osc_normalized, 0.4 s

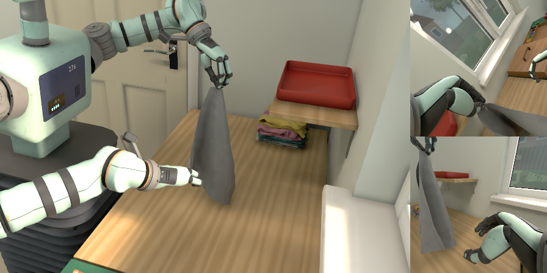R 497 -127 220, -8 69 -72, 98 17 6, 40, tips 13 13 104, 18 65 105, 3 66 105. L 523 46 394, 16 -7 -98, -90 40 -18, 0, tips 9 -38 102, 15 -46 105, 3 -47 104. Base. Camera 727 -720 723, -25 82 -52, 95 30 2

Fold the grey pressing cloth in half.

[-0.053, 0.228, -0.199, 0.317, 0.098, 0.065, 0.01, 0.000, 0.000, 0.000, 0.000, 0.000, 0.000, 0.000, 0.000, 0.000, 0.000, 0.000, 0.000, 0.000, 0.000, 0.000, 1.00, 0.000, 0.000, 0.000, 0.000, 0.000, 0.000, 0.000, 0.000, 0.000, 0.000, 0.000, 0.000]
